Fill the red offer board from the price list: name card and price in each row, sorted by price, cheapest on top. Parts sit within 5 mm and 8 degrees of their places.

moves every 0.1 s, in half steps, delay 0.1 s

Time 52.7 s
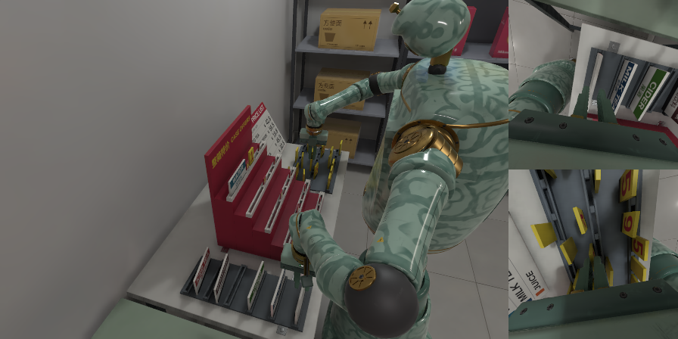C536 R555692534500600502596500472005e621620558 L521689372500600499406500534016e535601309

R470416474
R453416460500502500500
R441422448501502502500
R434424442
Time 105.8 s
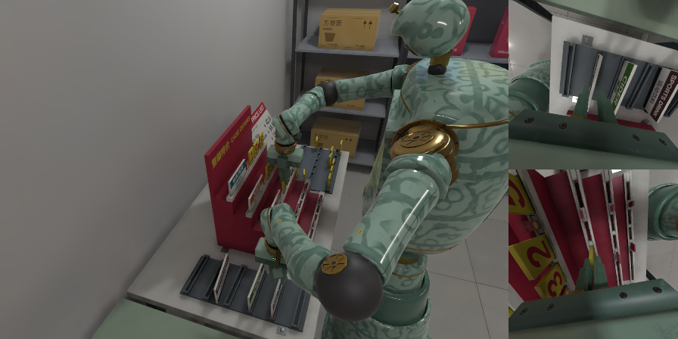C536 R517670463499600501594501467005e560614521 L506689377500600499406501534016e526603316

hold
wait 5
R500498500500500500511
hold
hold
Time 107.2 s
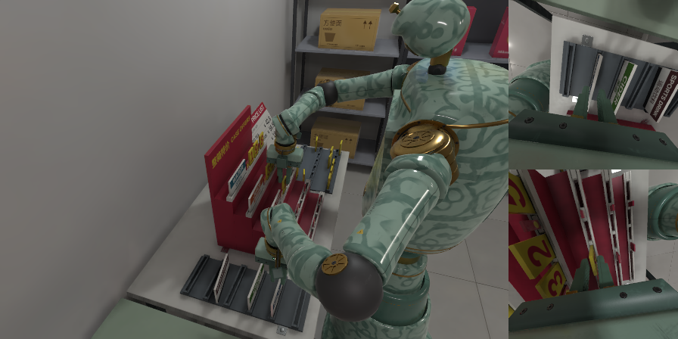C536 R517669463499600501594501467016e560614521 L506689377500600499406501534016e526603316

R513430518
R529440539
R547470564e538482564
R563502585501502497500e561506580
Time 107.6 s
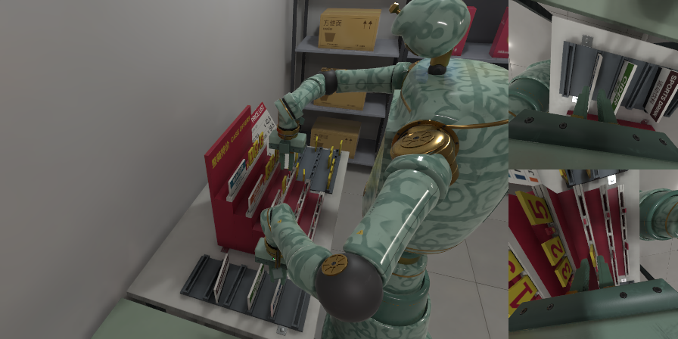C536 R520656467499600501594501467016e561604527 L506689377500600499406501534016e526603316

R573524597e581522586
R574534598
R575536597
R575538598500502500500
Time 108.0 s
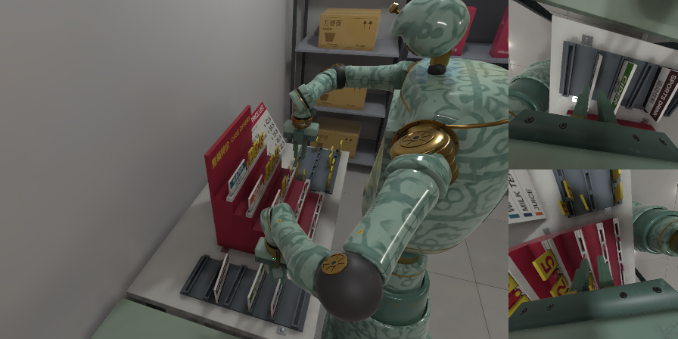C536 R535659486500600501594501466016e577607544 L506688377500600499406501534016e526603316

R574538600
R574536600
R574536598
R573536597501502497500
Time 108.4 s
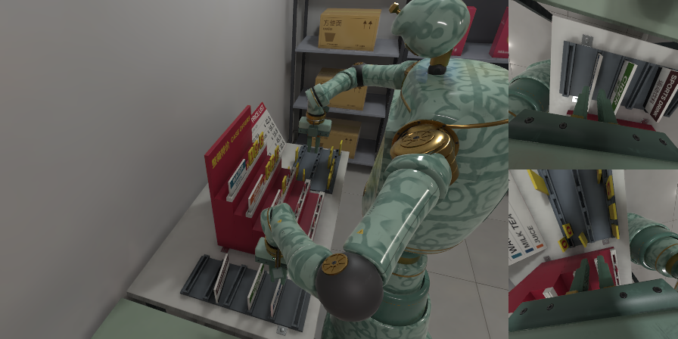C536 R551667507499600501594501465016e603611557 L506689377500600499406501534016e526603316

R573536597
R574534598500502500500
R574534598
R573534597
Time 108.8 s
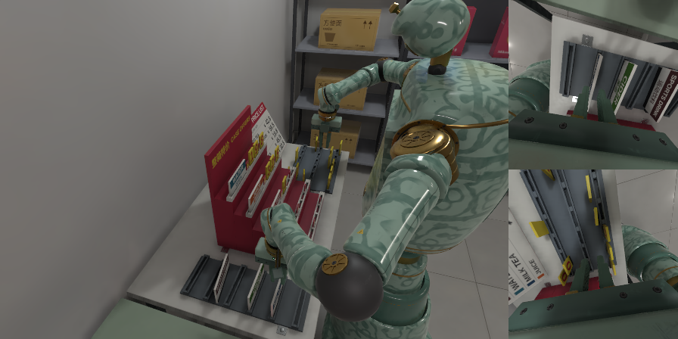C536 R566675528500600500593500464016e629607562 L506689377500600499406501534016e526603316

R573534597
R573534597500502500500
R569532594
R566532591
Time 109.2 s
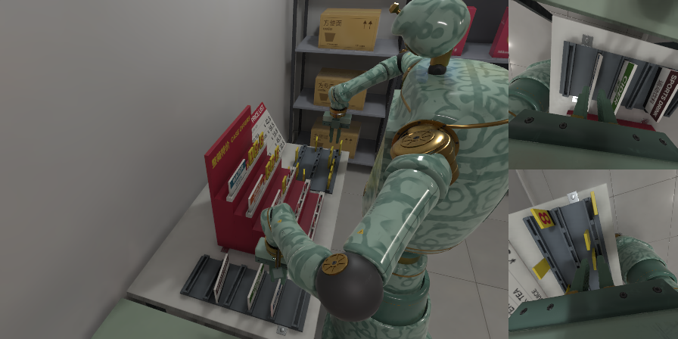C536 R582683549500600500593500464016e648599560 L506689377500600499406501534016e526603316

R555526572502500499500
R537516547
R518506525
R507502510
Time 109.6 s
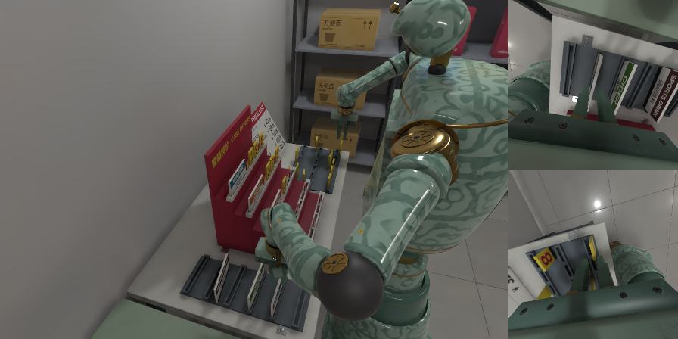C536 R594688565501600500593499463016e654594558 L506688377500600499406501534016e526603316

hold
hold
hold
R499514498500502500500
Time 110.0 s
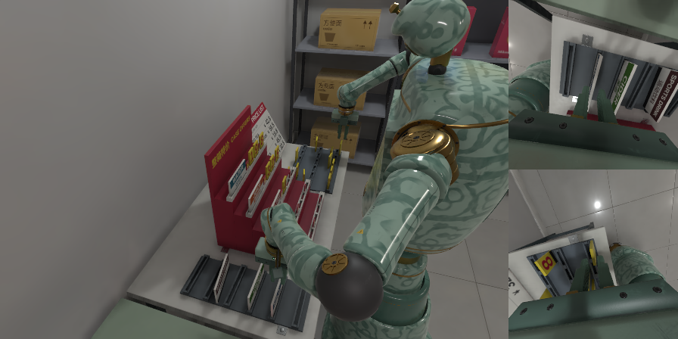C536 R595689566501600500593499463016e654594558 L506688377500600499406501534016e526603316

R499528498
R500534500500502500500
R500534500
R500526500
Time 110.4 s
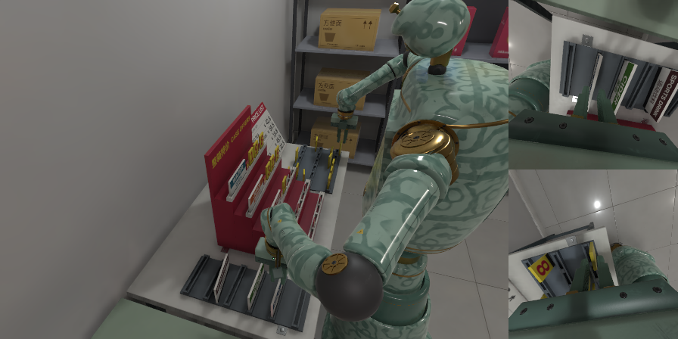C536 R595695566501600500593499462016e652596559 L506688377500600499406501534016e526603316

R499516498
R500506500
R501502502500500500484
hold
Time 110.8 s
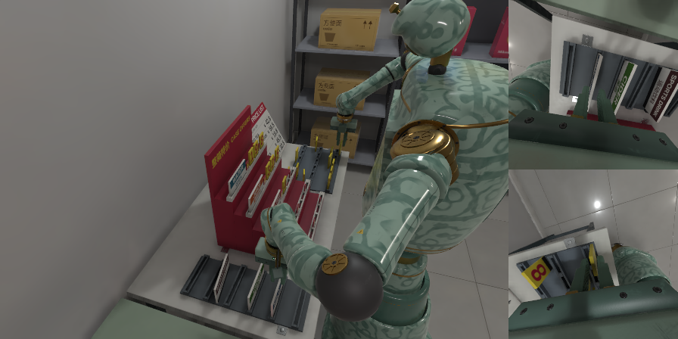C536 R594698566501600500593499462016e651599559 L506688377500600499406501534016e526603316

hold
hold
hold
R501494497
R501484497
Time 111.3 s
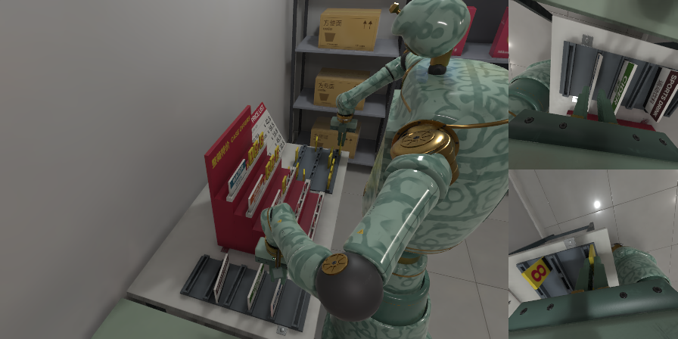C536 R595698566501600500593499462005e651599559 L506688377500600499406501534016e526603316

R499462498
R496438495500496500500
R485418481500482500500
R473412464500464500500
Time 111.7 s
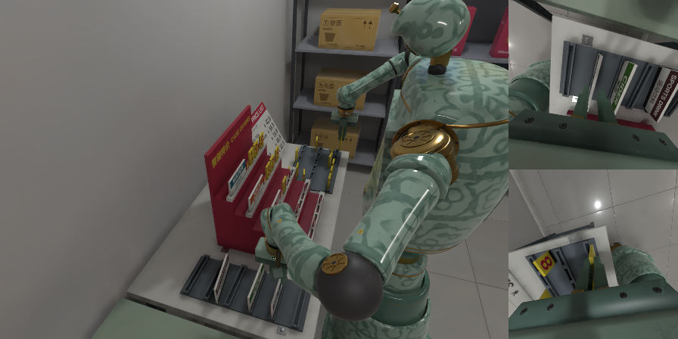C536 R594688565501600501594499465005e653595558 L506688377500600499406501534016e526603316

R458420442500444500500
R444434426497428499500
R436454417497418499500
R431468413500412500500
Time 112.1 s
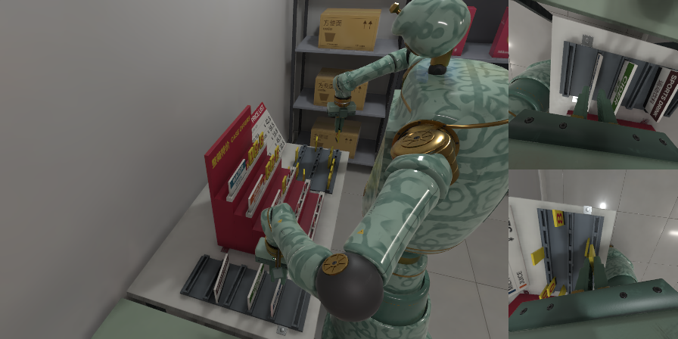C536 R584672552501600501600499509005e653593558 L506688377500600499406501534016e526603316

R428476410500410500500e420544517
R427478408498410501500
R428478410498410501500
R430478409500412500500
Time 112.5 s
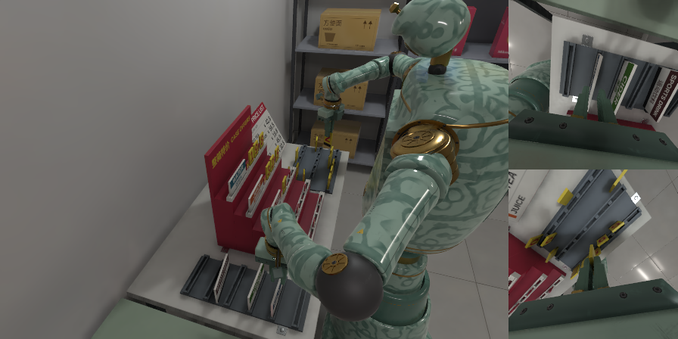C536 R568667533500600501573499569005e636603562 L506688377500600499406501534016e526603316

R430478409500412500500
R430478409498412501500
R431478411498412501500
R431478411498412501500
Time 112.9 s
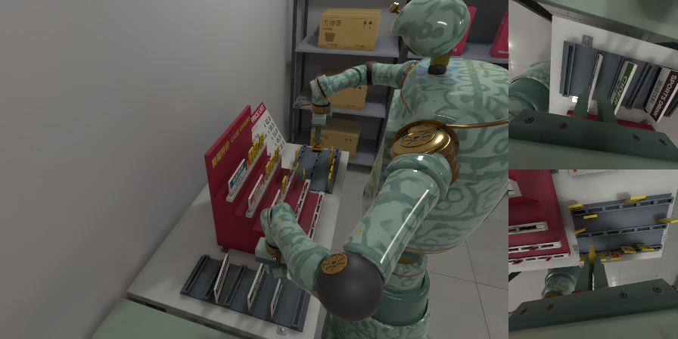C536 R553662513500600501514499599005e612611559 L506689377500600498406501534016e526603316

R430478409501410502500
R430478409501410502500
R430482409498412501500
R431486411498414501500
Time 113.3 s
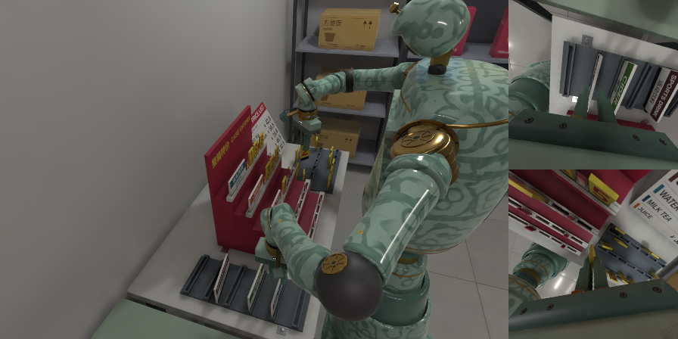C536 R537657494500600502449499586005e587613549 L506689377500600498406501534016e526603316

R435492415498416501500
R443496423499424503500
R457500445499446503500e460526441
R474502468498468501500
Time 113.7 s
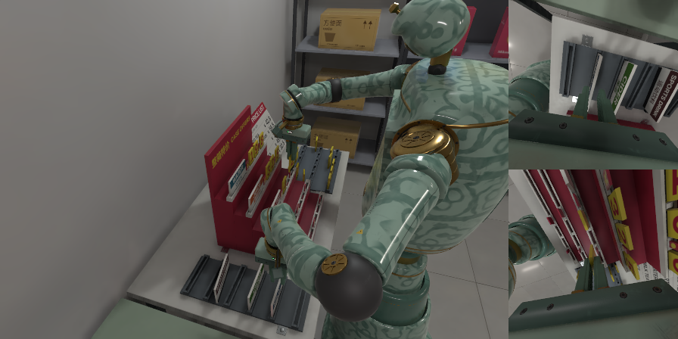C536 R524656476500600501410499543005e569616532 L506689377500600499406501534016e526603316

R490502487498486501500
hold
hold
hold
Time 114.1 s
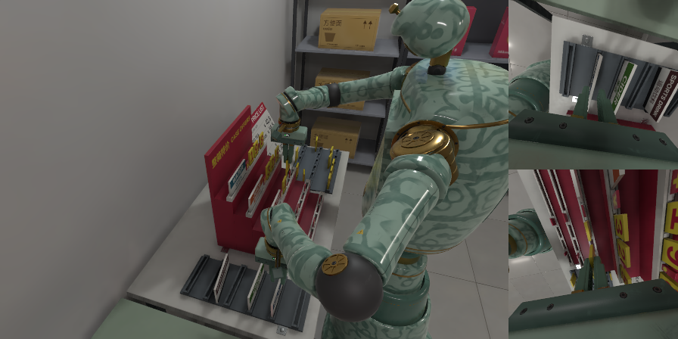C536 R521656474499600501406499534005e566619527 L506688377500600499406501534016e526603316

hold
R502510499
R502522499
R502536499
R500544500
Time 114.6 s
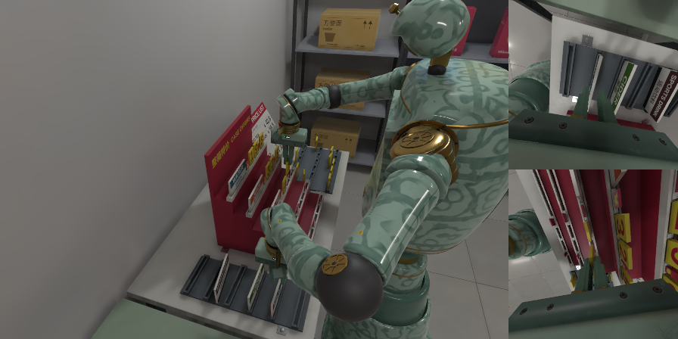C536 R521659474499600501406499534005e567621527 L506689377500600499406501534016e526603316

R500540500
R502530499
R502522499
R500518500
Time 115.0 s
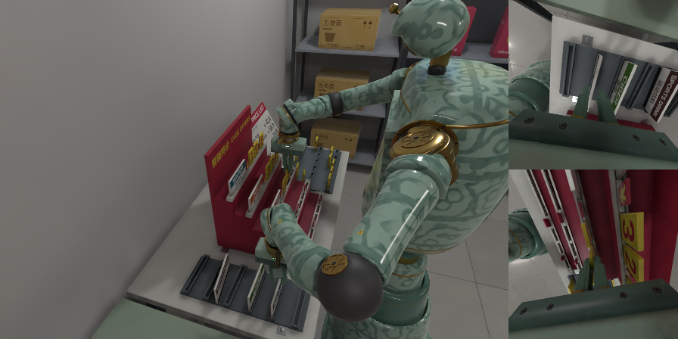C536 R521667474500600501406499534005e569628525 L506689377500600499406501534016e526603316

R500512500
R500508500
hold
hold
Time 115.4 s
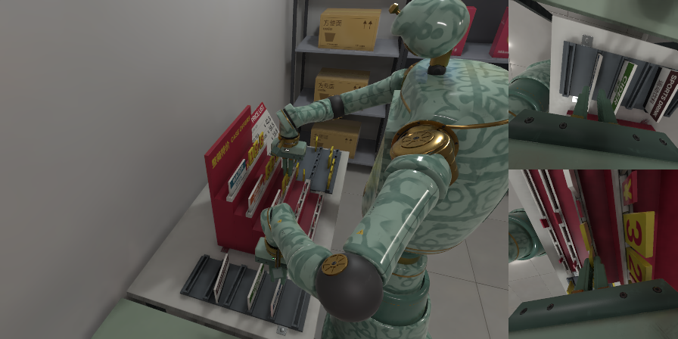C536 R521670474499600501406499534005e570630524 L506689377500600499406501534016e526603316

R503500501500500500511
hold
hold
hold
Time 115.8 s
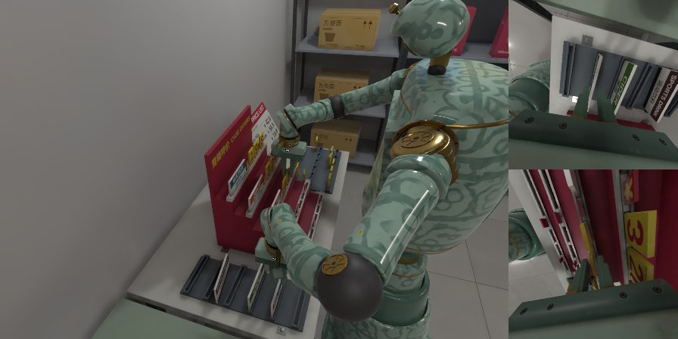C536 R522670474499600501406499534016e571630525 L506689377500600499406501534016e526603316

R500498500
R500492500
R500482500
R501458502
R502438505500504500500
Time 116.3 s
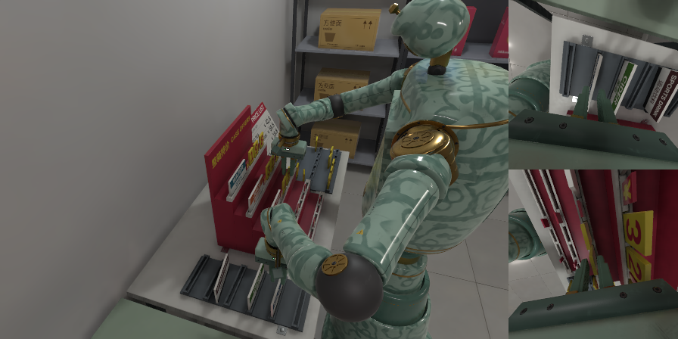C536 R522669474499600501406499534016e570629525 L506689377500600499406501534016e526603316

R512434521500518500500
R521448541500536500500e511452543
R531478567499556498500e537472558
R540506587499574498500e560488569
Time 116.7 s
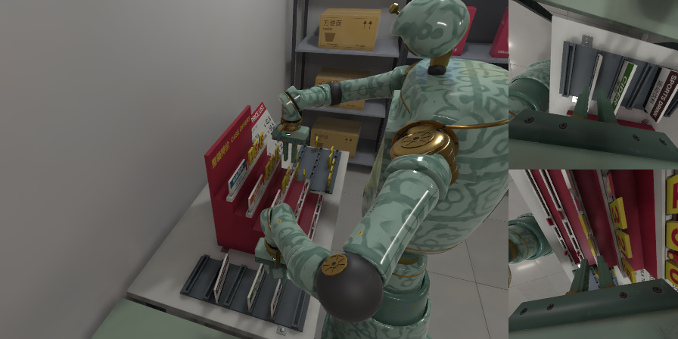C536 R524656478499600501411498546016e569618532 L506689377500600499406501534016e526603316

R544526596500582500500e576498571
R544534601502584499500e585502565
R544536601501586497500e589502556
R546536600499586498500e590502549 L502500499
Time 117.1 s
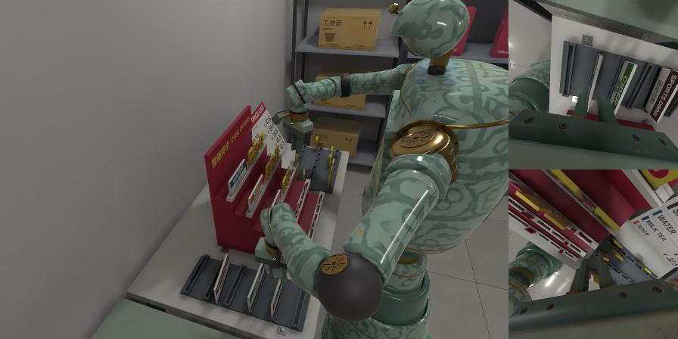C536 R533660498499600501452499588016e585617547 L506688377500600499406501534016e526603316

R546536600500584500500
R546536600502584499500
R546534600502584499500
R545536598500584500500
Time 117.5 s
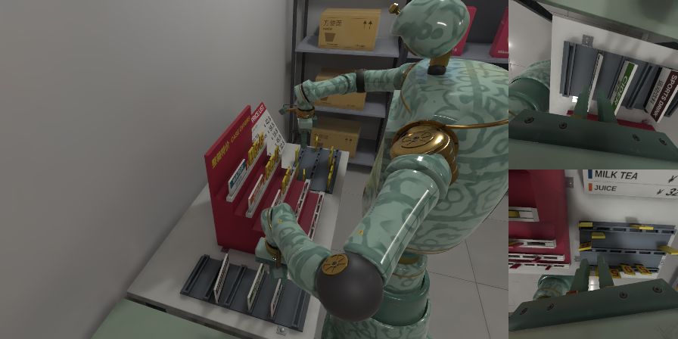C536 R542668520500600501515499599016e605616556 L506689377500600499406501534016e526603316

R546536600500584500500
R546536600500584500500
R543536599502584499500
R544536601502586499500
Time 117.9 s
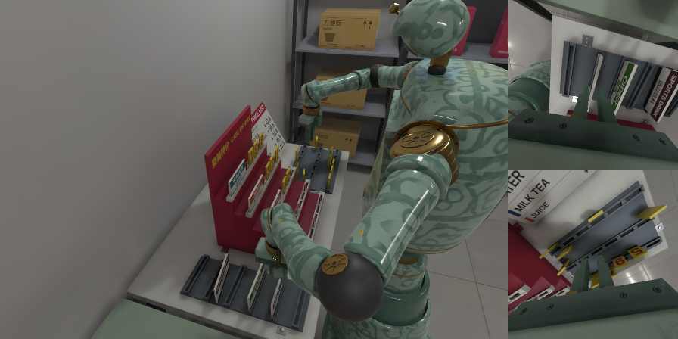C536 R552676542500600500571500571016e622614560 L506689377500600499406501534016e526603316

R546534600500584500500
R545534598500582500500
R540532592502578499500
R536528578502568499500
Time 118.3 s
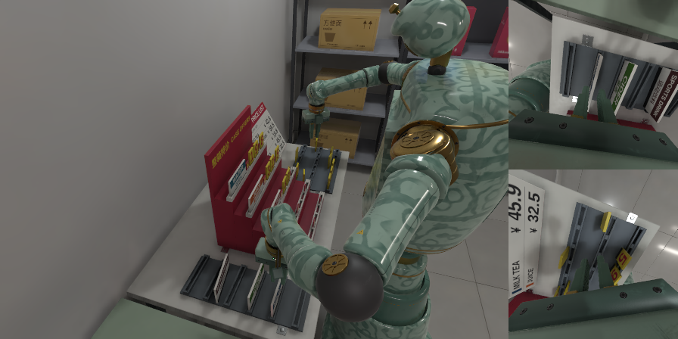C536 R562684564501600500599499514016e632611561 L506689377500600499406501534016e526603316

R525518555502548499500
R514510531502526499500
R506504513501510502500
hold
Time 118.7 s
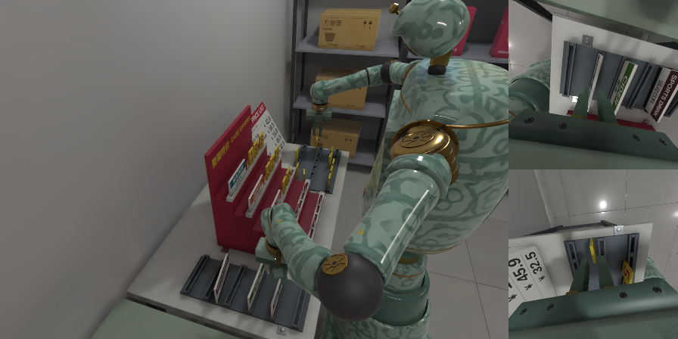C536 R568689576501600500597499477016e634611561 L506689377500600499406501534016e526603316

R500500500500500500500
hold
hold
R499512498
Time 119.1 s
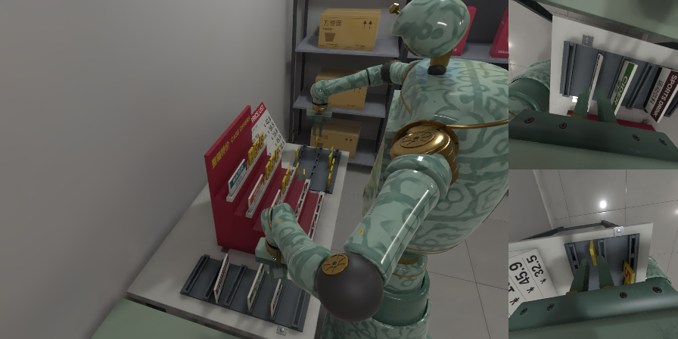C536 R568689577501600500597499475016e634611561 L506689377500600499406501534016e526603316

R499528498
R502536499
R503534501
R500524500
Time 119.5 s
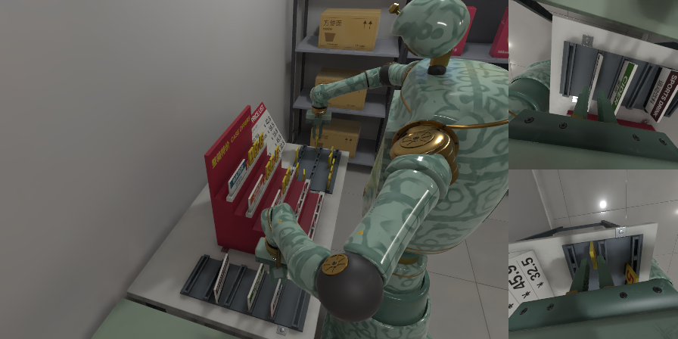C536 R568694577501600500597499476016e633613560 L506689377500600499406501534016e526603316

R500516500
R502508499502502499500
R502502499502502499484
hold
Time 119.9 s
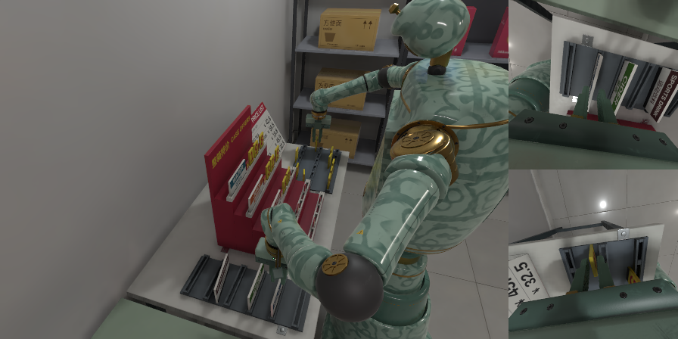C536 R568698577501600501597499475016e632615560 L506689377500600499406501534016e526603316

hold
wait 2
R500494500
R500486500
R499464498
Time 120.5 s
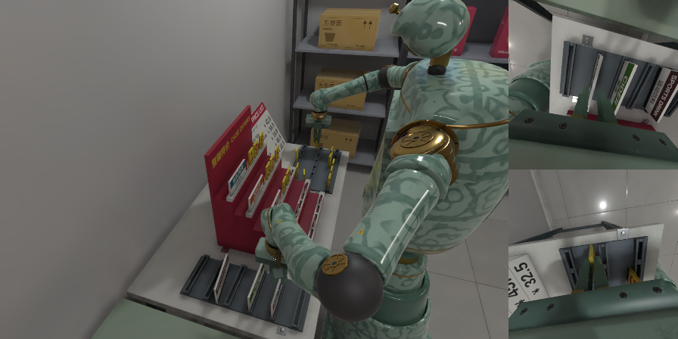C536 R568698577501600501597499475005e632615560 L506689377500600499406501534016e526603316

R497442493
R489432472
R479432448
R465444424498502501500
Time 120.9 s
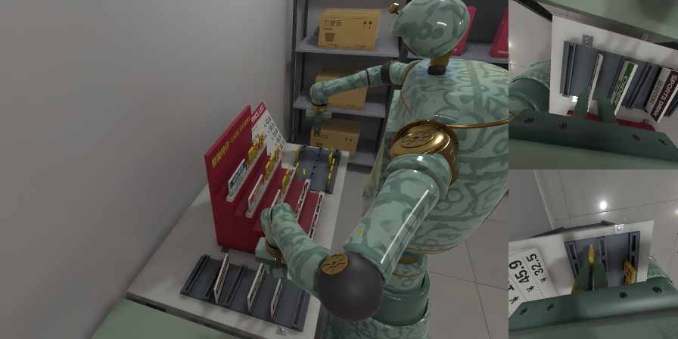C536 R567687574501600501597499475005e634610561 L506689377500600499406501534016e526603316

R456458404
R452466394499502498500
R451466393499504498500
R451466393
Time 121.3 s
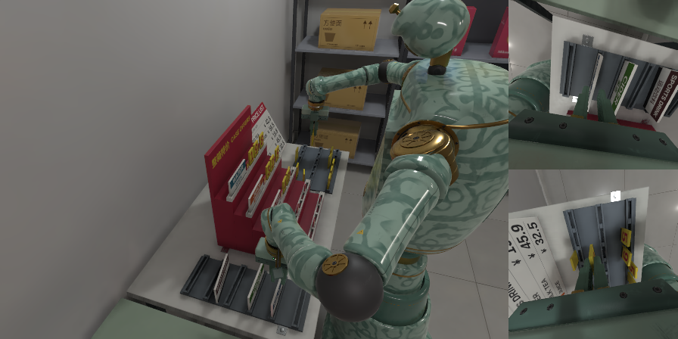C536 R558677555501600501596500473005e628611561 L506689377500600499406501534016e526603316

R451466393498502501500
R453468392500502500500
R451468393500504500500
R451466393
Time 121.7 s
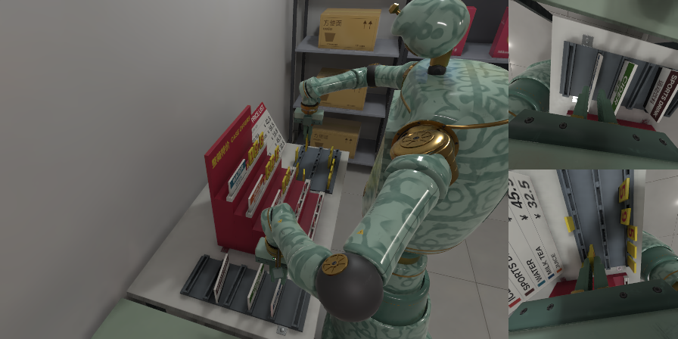C536 R547670532500600501596500471005e613613559 L506689377500600498406501534016e526603316

R451466393498504501500
R454466394
R454466394500504500500
R455470402
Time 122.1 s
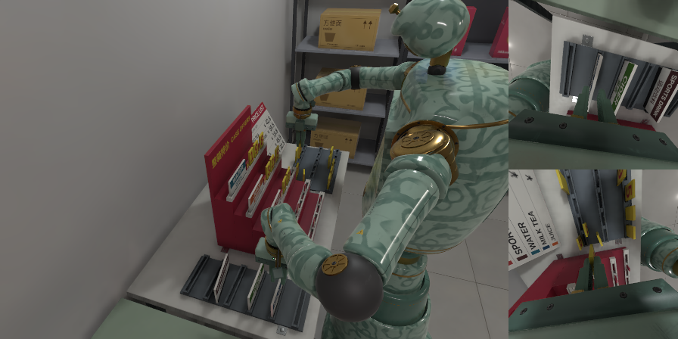C536 R536663509500600501595501469005e593612553 L506689377500600498406501534016e526603316

R460474413
R474480437498502501500
R486488465
R494494487
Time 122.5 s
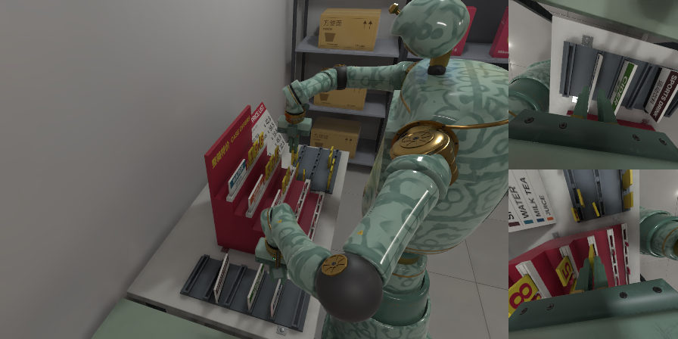C536 R528657490500600502594500467005e576607543 L506689377500600499406501534016e526603316

hold
hold
hold
R502510499
